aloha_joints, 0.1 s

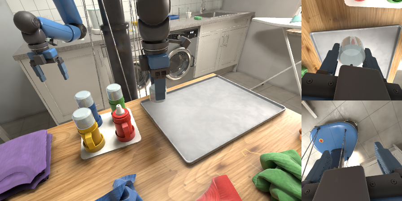R joints 9 -21 133 0 -112 -9, 289 -250 143, 0 0 -100, 0 -100 0, 94. L joints -2 18 96 0 -114 -80, 535 198 174, 0 0 -100, -99 -13 0, 51. Torso joints 769. Base. Camera 928 167 423, -81 1 -58, 7 100 -7
[-0.042, 0.323, 1.672, -0.005, -1.994, -1.402, 0.55, 0.163, -0.369, 2.325, -0.001, -1.956, -0.163, 1.00, 0.769, 0.000, 0.000, 0.000]

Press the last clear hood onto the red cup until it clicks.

[-0.154, 0.362, 1.635, -0.005, -1.997, -1.237, 0.52, 0.164, -0.369, 2.325, 0.000, -1.956, -0.164, 1.00, 0.769, 0.000, 0.000, 0.000]
